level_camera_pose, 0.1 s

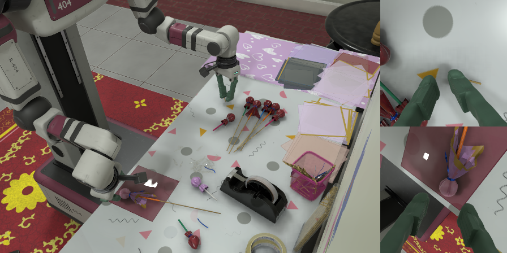R -243 737 557, -2 89 46, -27 44 -86, 37. L 71 779 958, 0 99 -12, -63 9 77, 13. Camera 813, -5 69 72, 100 7 0
R439684389498589546473544414037 L518695490500599488437509577013

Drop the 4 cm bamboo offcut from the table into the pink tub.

L518695490500599486420509560013
